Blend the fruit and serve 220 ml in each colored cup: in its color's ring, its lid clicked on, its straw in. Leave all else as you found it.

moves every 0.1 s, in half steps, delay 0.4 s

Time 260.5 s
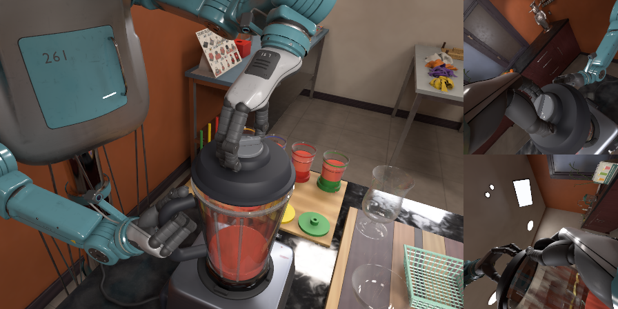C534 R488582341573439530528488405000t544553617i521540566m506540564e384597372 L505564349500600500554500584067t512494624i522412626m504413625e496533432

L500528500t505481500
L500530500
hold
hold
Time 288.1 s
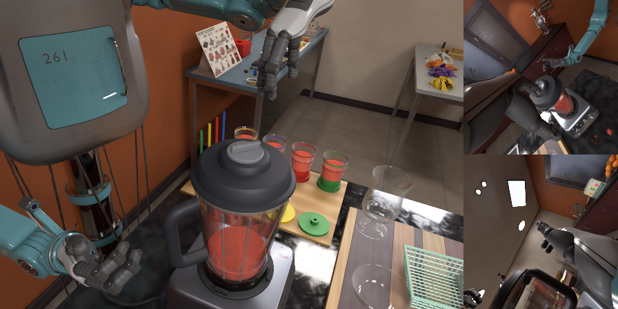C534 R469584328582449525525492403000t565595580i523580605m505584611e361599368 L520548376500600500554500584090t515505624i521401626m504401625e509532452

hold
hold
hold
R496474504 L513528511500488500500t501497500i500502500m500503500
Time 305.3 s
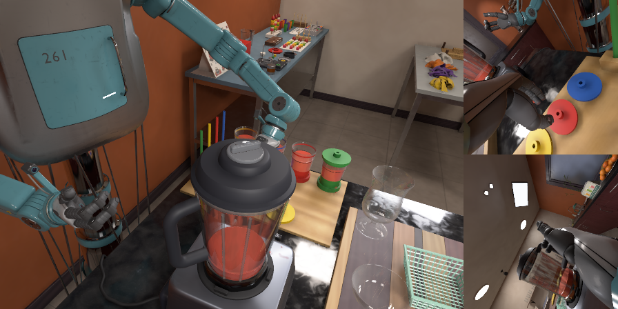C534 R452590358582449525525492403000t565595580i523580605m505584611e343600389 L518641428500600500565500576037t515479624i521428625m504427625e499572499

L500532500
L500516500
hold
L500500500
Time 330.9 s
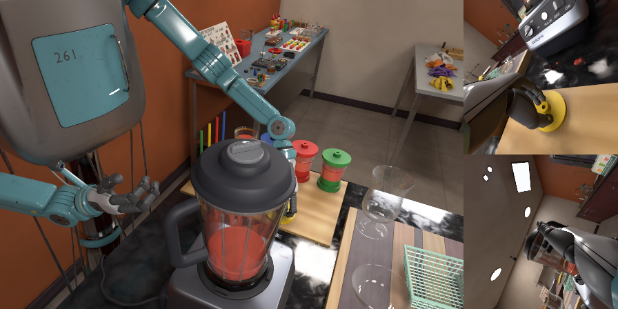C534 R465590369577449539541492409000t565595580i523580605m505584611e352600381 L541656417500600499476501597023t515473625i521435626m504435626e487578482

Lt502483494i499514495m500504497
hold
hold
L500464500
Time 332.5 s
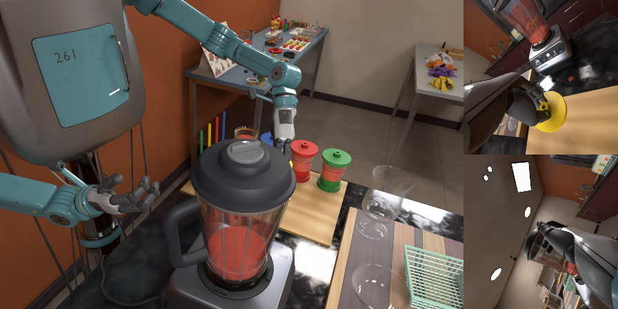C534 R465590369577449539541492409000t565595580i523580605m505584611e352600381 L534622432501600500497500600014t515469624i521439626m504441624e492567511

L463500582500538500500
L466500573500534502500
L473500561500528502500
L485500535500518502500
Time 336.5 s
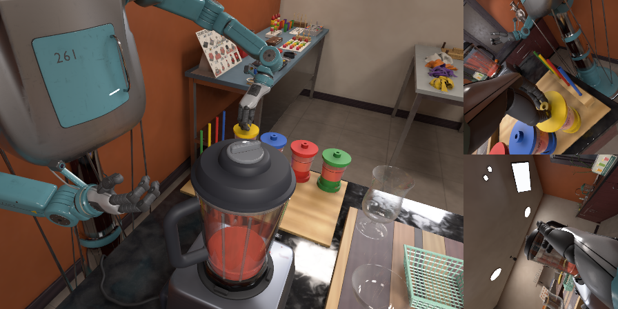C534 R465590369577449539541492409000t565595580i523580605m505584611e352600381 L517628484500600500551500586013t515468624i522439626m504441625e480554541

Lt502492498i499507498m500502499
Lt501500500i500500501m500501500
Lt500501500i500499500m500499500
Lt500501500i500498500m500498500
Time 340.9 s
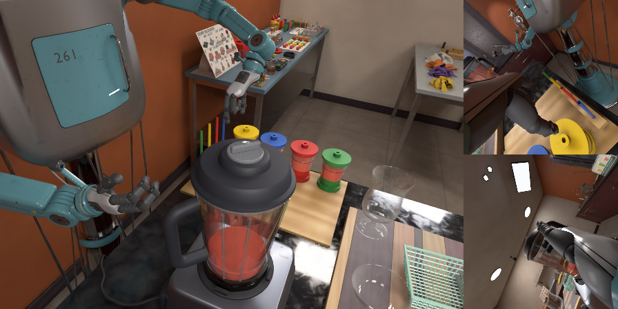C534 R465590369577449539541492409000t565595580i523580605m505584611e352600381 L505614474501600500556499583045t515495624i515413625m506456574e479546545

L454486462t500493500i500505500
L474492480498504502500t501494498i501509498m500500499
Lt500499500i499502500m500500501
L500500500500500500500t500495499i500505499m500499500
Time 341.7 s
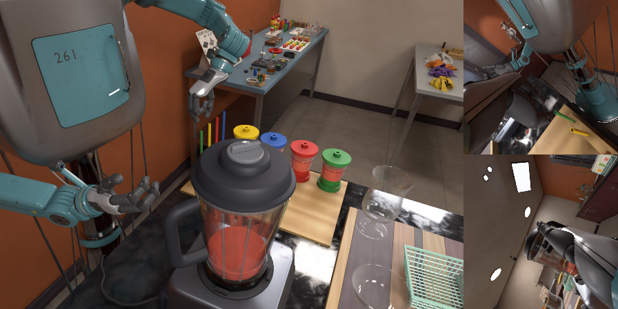C534 R465590369577449539541492409000t565595580i523580605m505584611e352600381 L482608456500600500566500575012t515473624i516435625m506457574e482553540

hold
L500526500
L500552500t500501500
L500556500
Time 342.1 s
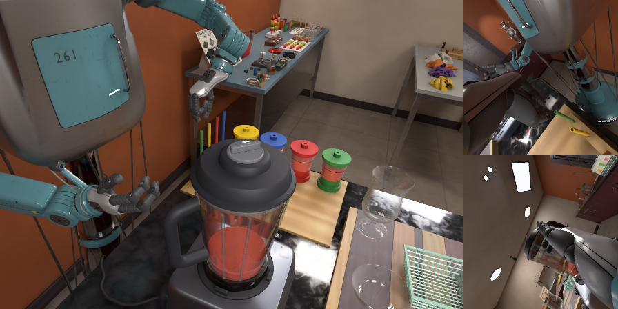C534 R465590369577449539541492409000t565595580i523580605m505584611e352600381 L482608456500600500566500576008t515469623i516438624m506456573e482553540

L500548500
L500542500
L500536500
L500522500
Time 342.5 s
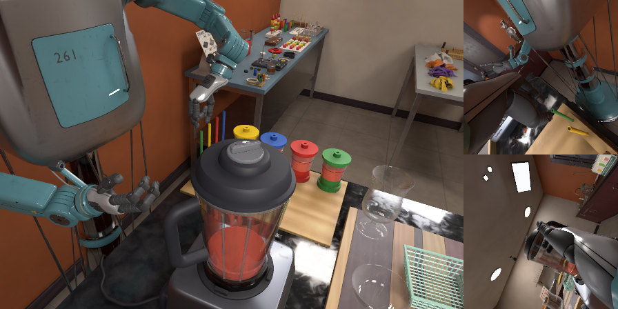C534 R465590369577449539541492409000t565595580i523580605m505584611e352600381 L482615456500600500566500576014t515473624i515433625m506456574e481557539

hold
hold
hold
L500500500t500495500i500504500
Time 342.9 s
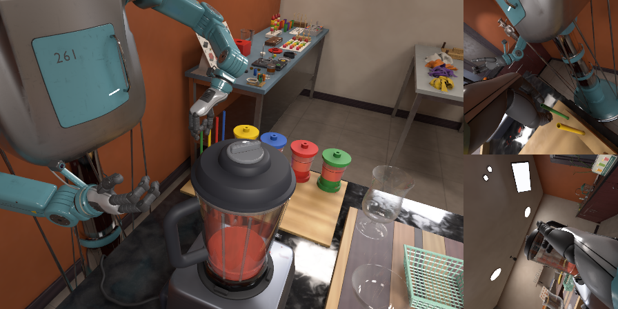C534 R465590369577449539541492409000t565595580i523580605m505584611e352600381 L482622456500600500566500576014t515474624i515433625m506456574e480560538

hold
Li500504500
Lt500496500i501504500
Lt500497500i501504500
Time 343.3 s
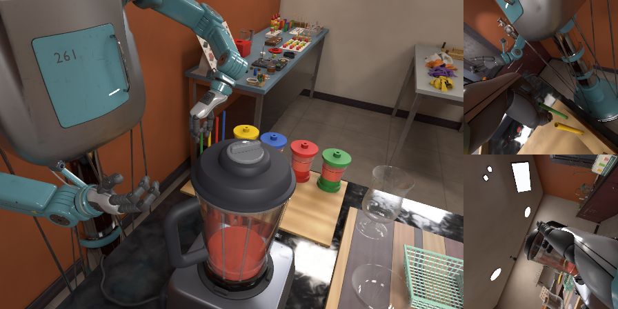C534 R465590369577449539541492409000t565595580i523580605m505584611e352600381 L482623456500600500565500576014t515474624i515433625m506456574e480560538

Lt500496500i501504500
Lt500496500i500504500
Lt500496500i500504500
Lt500496500i500504500
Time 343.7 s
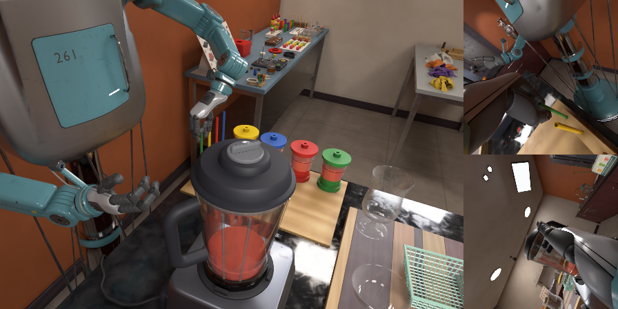C534 R465590369577449539541492409000t565595580i523580605m505584611e352600381 L482623456500600500565500576007t515468624i515438625m506456574e480560538

Lt499496500i500505500
Lt500497499i500503499
Lt501492497i502508497m500500497
Lt502487495i503513494
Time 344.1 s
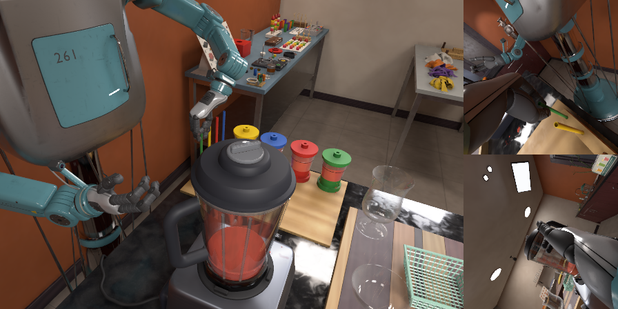C534 R465590369577449539541492409000t565595580i523580605m505584611e352600381 L482623456500600500566500576000t516464624i516443625m506456574e480560538

Lm500500497
Li501511496m500500497
Lt501493498i500506498m500500497
Lt501495499i500505499m500500497
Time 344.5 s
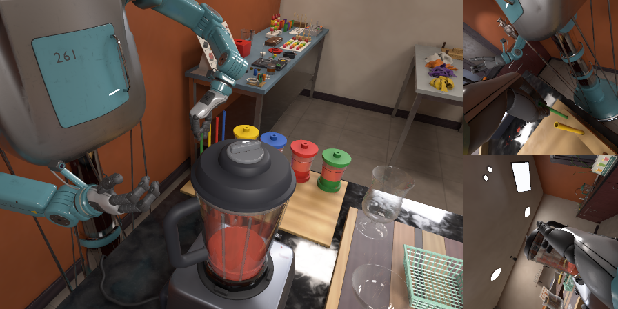C534 R465590369577449539541492409000t565595580i523580605m505584611e352600381 L482623456500600500566500576000t515463624i516444625m506456574e480560538

Lm500500497
Lm500500497
L500494500m500500497
L500482500
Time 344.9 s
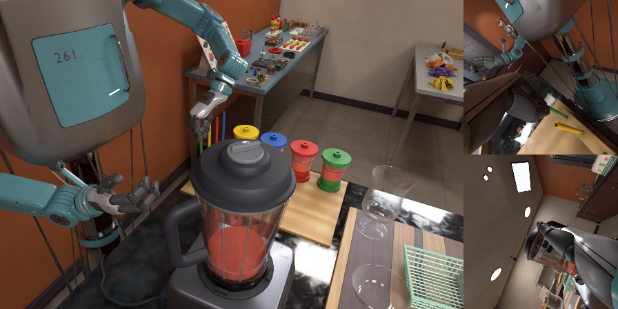C534 R465590369577449539541492409000t565595580i523580605m505584611e352600381 L482623456500600500565500576000t515462624i516445625m506456569e480560538

L500464500
L500444500
L502422500
L502404500
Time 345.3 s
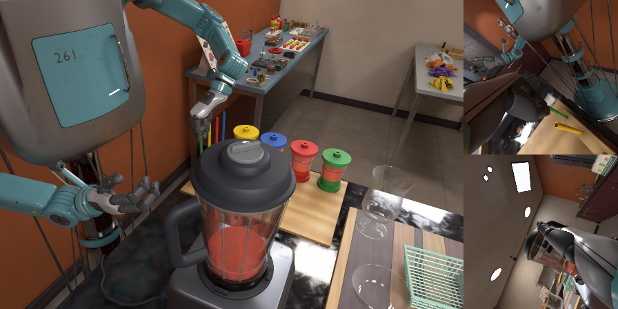C534 R465590369577449539541492409000t565595580i523580605m505584611e352600381 L482623456500600500566500576000t515463624i516445626m506456566e480560538

L508398501498496502500t501493498i501506498
L524398504498488502500t501492497i501508497m500499499
L545416504496478504500t501490496i501509496m500499498
L565444504495470507500t501489496i501510496
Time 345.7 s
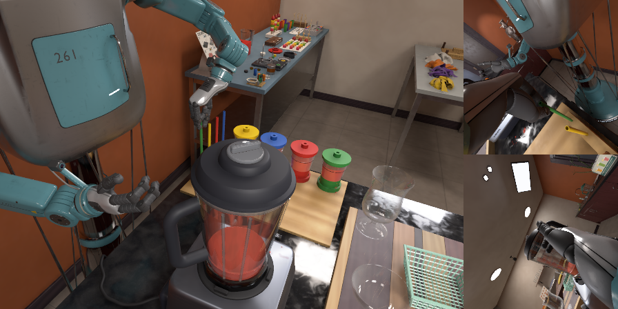C534 R465590369577449539541492409000t565595580i523580605m505584611e352600381 L482611456500600500565500576000t515462624i516445626m506456565e481555540

L577470503495464507500t502488496i502511496
L579488505495462507500t500492497i501508497
L579498505495462507500t501492497i502509497
L577502505494464505500t499503501i499498501m500502511
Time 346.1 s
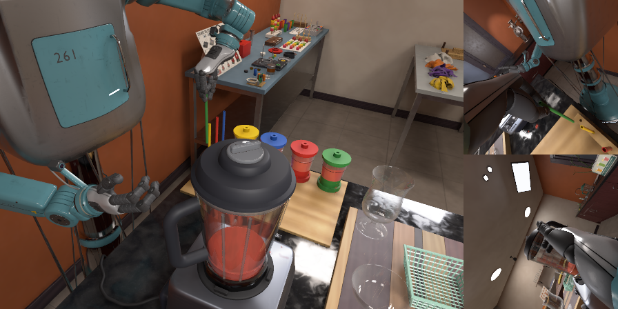C534 R465590369577449539541492409000t565595580i523580605m505584611e352600381 L487590456499600498559502581000t516462624i516445625m506455564e483546542

L577504505494464505500t500500501i500501501
L577504505494462505500e504496498
L577502505494462505500t500497501e506498495
L577500507494462505500t500499500e505508491
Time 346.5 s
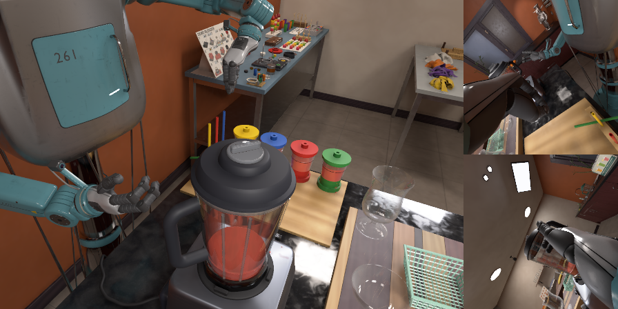C534 R465590369577449539541492409000t565595580i523580605m505584611e352600381 L504586457495600493534508594000t516458623i517448624m506455563e482543543

L567502506494468505500t500493498i501508498m500500499e505510491
L536502503498482502500t500496498i501506498m500500497e502508496
Le502502498
Lm500500497
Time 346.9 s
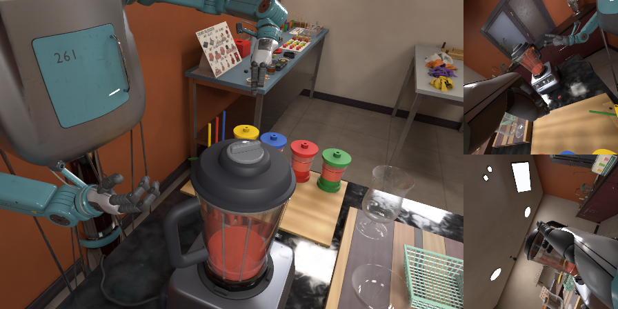C534 R465590369577449539541492409000t565595580i523580605m505584611e352600381 L520587458493599487507513599000t515460624i516447626m506457574e483543543

L500500500m500500497
hold
Lm500499498
Li501504499
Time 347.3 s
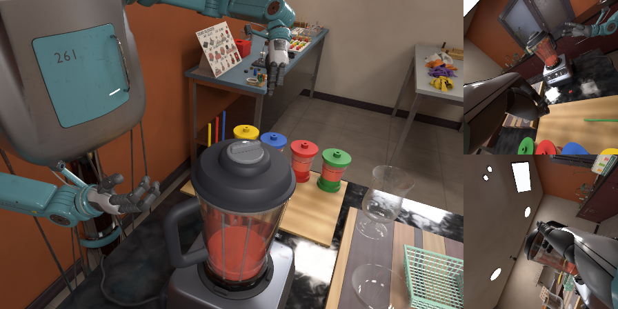C534 R465590369577449539541492409000t565595580i523580605m505584611e352600381 L529587459493599484491515598000t515460624i517449625m506457571e484545541

hold
Lt500498499i500502499
Lt500508502i499488503m500500501
Lt500524503i498471503m500501503
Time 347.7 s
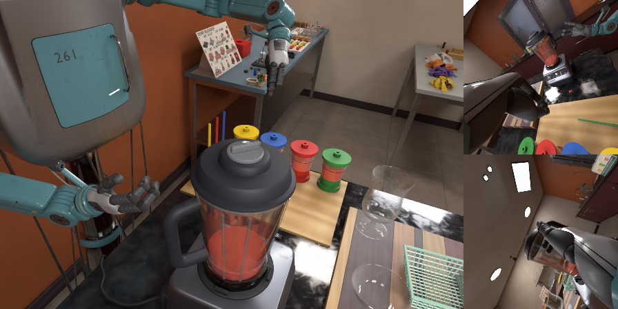C534 R465590369577449539541492409000t565595580i523580605m505584611e352600381 L529587459493599484492515599000t515460624i517449625m506456568e484545541

Lt500540501i498453499m500501505
Lt501538499i500462497m500500505
Lt501528497i500476497m500500502
Lt500515497i500483496m500500502
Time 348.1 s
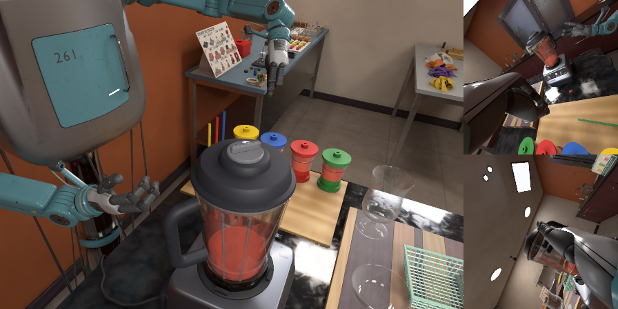C534 R465590369577449539541492409000t565595580i523580605m505584611e352600381 L529587459493599484492515599000t515463625i516443627m506456568e484545541

Lt500510498i500489497
hold
L498504498502496500500t500494501i500504501
L495516492506482497500t500487501i500512501
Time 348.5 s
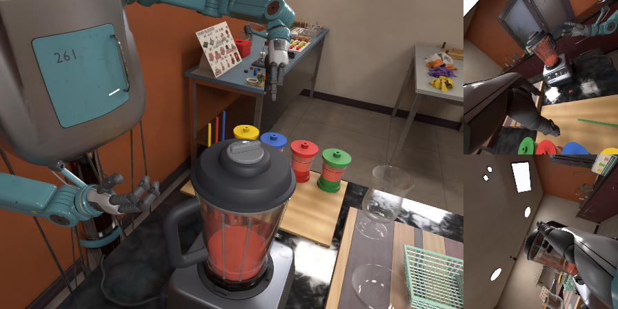C534 R465590369577449539541492409000t565595580i523580605m505584611e352600381 L529587459493599484492515599057t515503625i515405627m506457573e484545541

L493526487508468497500t500485499
L491530485510464497500t500488494i500511495
L490530483510464495500t500489488i500511488
L490532483510462495500t500489484i500513483
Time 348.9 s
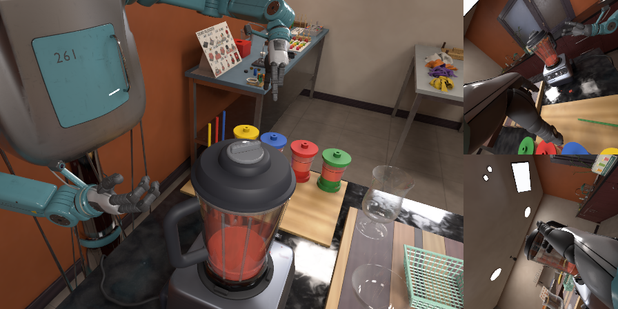C534 R465590369577449539541492409000t565595580i523580605m505584611e352600381 L529587459494599485490514598069t515510623i515396624m506457574e484545541

L490532483510462495500t501490488i501511487
L490530483510462495500t501488493i501510493
L490530483510462497500t501490497i502510498
L492532483510462497500t501489499i501511500
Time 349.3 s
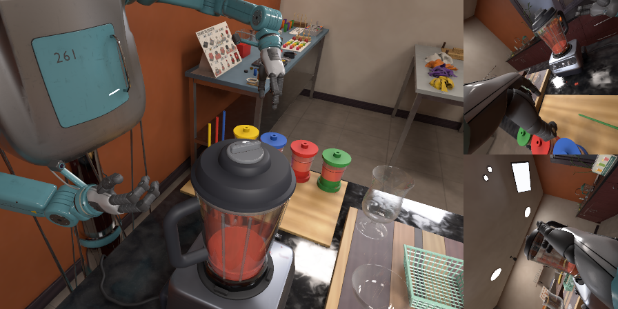C534 R465590369577449539541492409000t565595580i523580605m505584611e352600381 L527594455500600492463507593038t516490616i515417618m506457574e483544543

L495532484510462495500t499499499i500502499m500500499
L495530484508462495500t499505500i500499500m500499500
L495530486508462497500t500502500i500503500
L493532489508462497500t501498500
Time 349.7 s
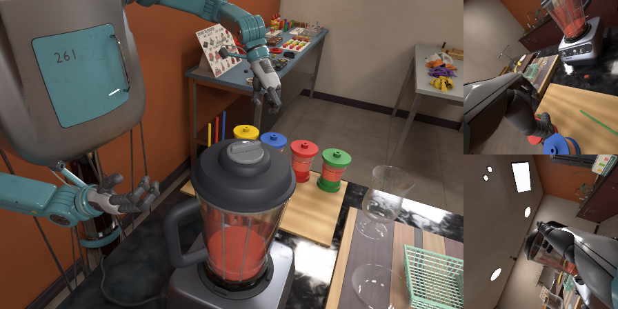C534 R465590369577449539541492409000t565595580i523580605m505584611e352600381 L526600452504600499442503581021t517478607i517428608m506457574e483549540

L495534490508462497500
L495534490508462499500t500495500
L495534492508462501500t500496500
L497534492506462501500t500498499i501503499
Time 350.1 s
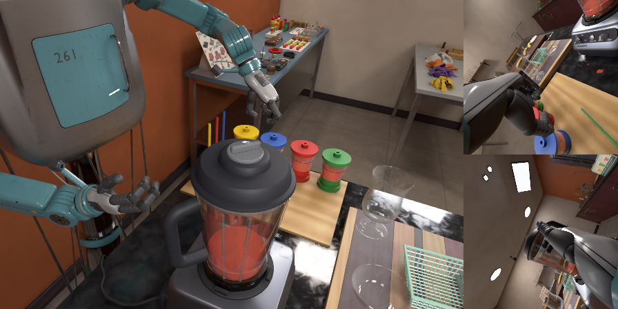C534 R465590369577449539541492409000t565595580i523580605m505584611e352600381 L524607449505600506421500562019t516478606i517432608m506456574e485560533

L497534494506462499500t501492497i502509496m500500497
L497534494506462499500t501499500i500499500m500501500
L497534494506462501500t500500501i499497501
L497536494506462501500
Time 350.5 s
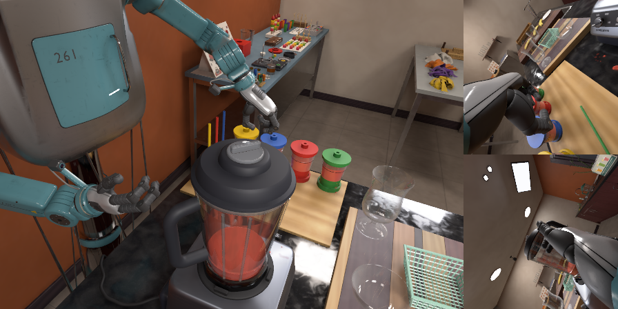C534 R465590369577449539541492409000t565595580i523580605m505584611e352600381 L523615448502599514406497533011t517472606i518436608m506456574e484573520

L497536494506462499500
L497534494506462499500
L497532494506462501500
L497534494506462501500e496514452
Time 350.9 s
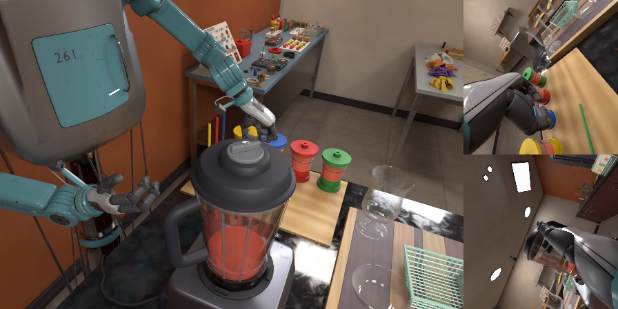C534 R465590369577449539541492409000t565595580i523580605m505584611e352600381 L522623446497598518400496505008t518470606i518437607m507457574e482580509

L497534494506462501500
L498534496506462499500
L498534496506464499500
L497534494506464501500
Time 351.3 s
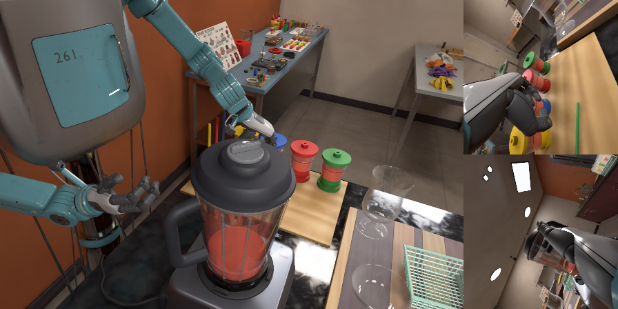C534 R465590369577449539541492409000t565595580i523580605m505584611e352600381 L522629446491598520402496479009t517470606i518436608m507457574e480584501

L497534494506462501500
L497534494506462499500
L498534496506462499500
L500532496504464500500
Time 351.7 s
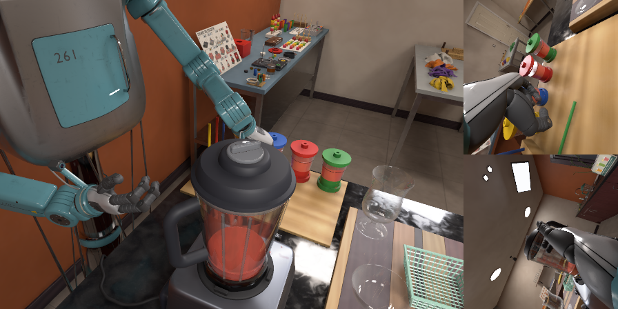C534 R465590369577449539541492409000t565595580i523580605m505584611e352600381 L521637445485597521412497453009t517470606i518436608m507457574e479587491

L500526496504470500500
L498514498502484500500
hold
hold
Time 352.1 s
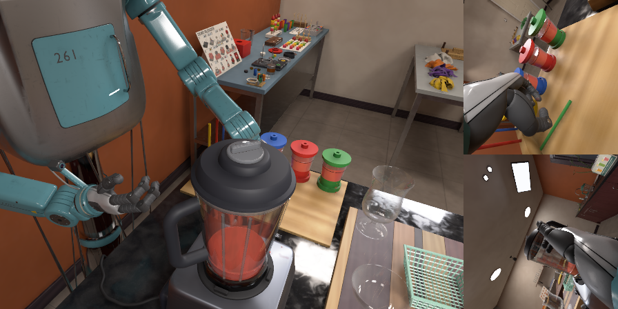C534 R465590369577449539541492409000t565595580i523580605m505584611e352600381 L520644443478596520429499429009t517470606i518436608m507457574e477587479

hold
hold
L498526502
L496548502
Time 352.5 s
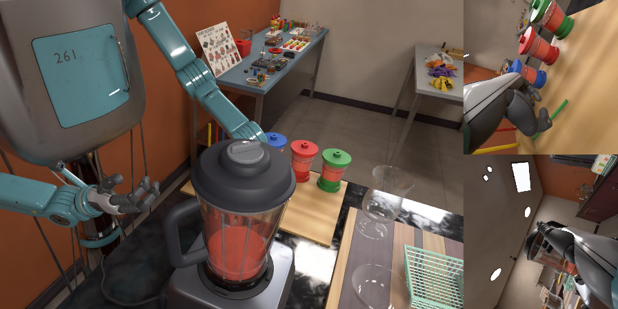C534 R465590369577449539541492409000t565595580i523580605m505584611e352600381 L520648443475595518440500420009t517470606i518436608m507457574e476587473

L496552502
L498544500
L500538500
L500532500
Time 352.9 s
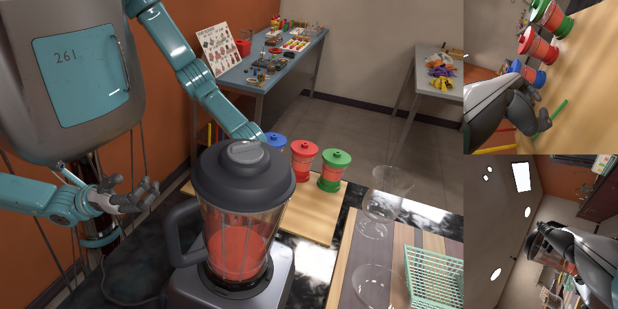C534 R465590369577449539541492409000t565595580i523580605m505584611e352600381 L520650443476595518440500420009t517470606i518436608m507457574e476587473

L500522500
L500512500
L500506500
L500506500
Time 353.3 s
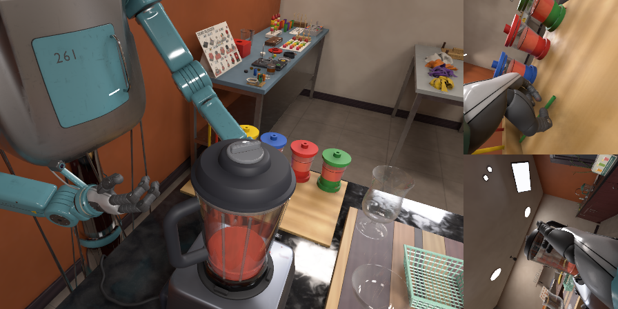C534 R465590369577449539541492409000t565595580i523580605m505584611e352600381 L519660443475595518440500420009t517470606i518436608m507457574e474587468

Li500499501
hold
Lt501500500
hold
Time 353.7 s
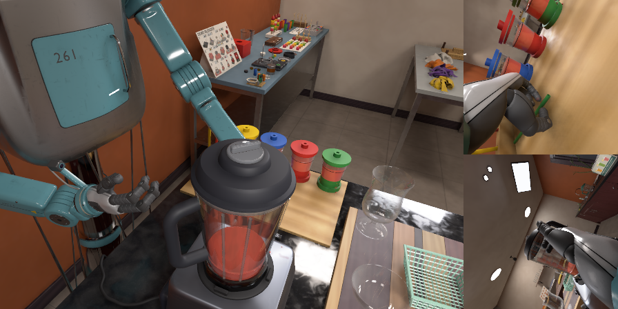C534 R464590369577449539541492409000t565595580i523580605m505584611e352600381 L519663444476595518440500420009t517470606i518436607m507457574e474586466

Lt501498500i500501501
Lt500495500i500504501
hold
Li500504501
